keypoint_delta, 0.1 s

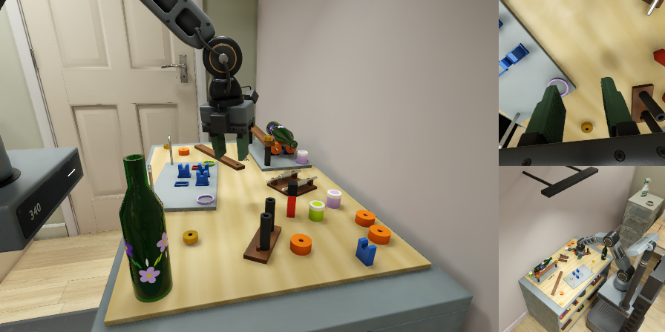R -35 188 551, 8 99 8, 94 -5 -33, 41. Base. Camera 317, 0 37 93, 100 -1 0

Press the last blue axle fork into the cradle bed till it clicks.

R536501464515499514507497496 B500500500
